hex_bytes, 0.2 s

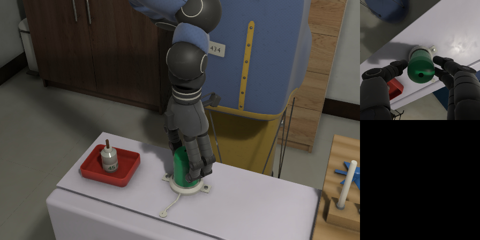R 11 682 750, 0 100 1, 51 1 -86, 59, tips 0 -41 177, 15 41 178, -15 40 178. Camera 1671, 0 60 80, 100 0 0

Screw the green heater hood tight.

7FA8027FD8027FC36E94E800800800800800800800800800
